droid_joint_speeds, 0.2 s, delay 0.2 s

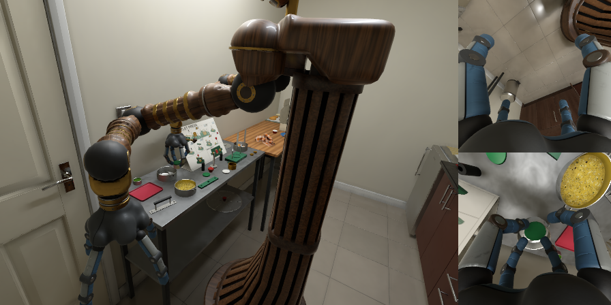R joints 44 83 -115 110 74 -70 15, 593 -173 128, -1 -1 -100, 57 82 -1, 42, tips 0 -29 178, 48 0 178, 0 33 179, -36 0 178. L joints -6 71 99 133 -70 -97 -37, 289 587 240, 0 0 -100, 0 -100 0, 195, tips 0 110 179, 110 0 179, 0 -110 179, -110 0 179. Torso joints 504. Base. Camera -58 900 731, 27 -88 -40, -94 -32 6

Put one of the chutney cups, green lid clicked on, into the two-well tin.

[-0.11, 0.00, 0.02, -0.17, 0.07, 0.03, -0.15, 0.86, 0.000, 0.000, 0.000, 0.000, 0.000, 0.000, 0.000, 0.000, 0.000, 0.000, 0.000, 0.000, 0.00, 0.00, 0.00, 0.00, 0.00, 0.00, -0.01, 0.00, 0.000, 0.000, 0.000, 0.000, 0.000, 0.000, 0.000, 0.000, 0.000, 0.000, 0.000, 0.000, -0.001, 0.000, 0.000, 0.00]
